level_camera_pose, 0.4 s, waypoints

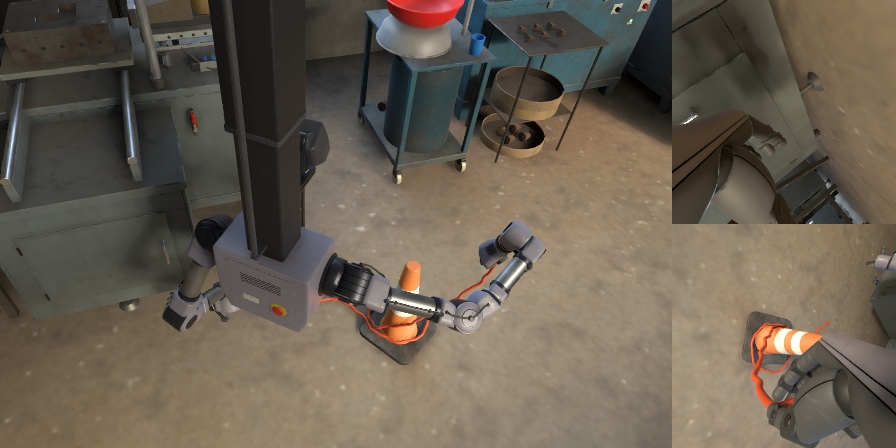R 612 1372 1145, 47 76 45, -83 56 -8, 4, tips 20 42 121, 22 62 126, 5 61 125, -11 37 59, -27 36 55. L -553 1746 1151, -84 15 -52, 50 -19 -85, 96, tips 15 12 123, 26 -105 124, 5 -106 125, -16 -106 122, -40 -102 103. Base. Camera 2003, 3 72 69, 100 -4 0
R653843536547576545417556492004t500500500i500500500m500500500r500500500l500500500 L362936538416515448550481415096t500500500i500500500m500500500r500500500l500500500 B500500500

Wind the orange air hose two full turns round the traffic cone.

R656849548539564566446574460000t500507498i499497499m500489494
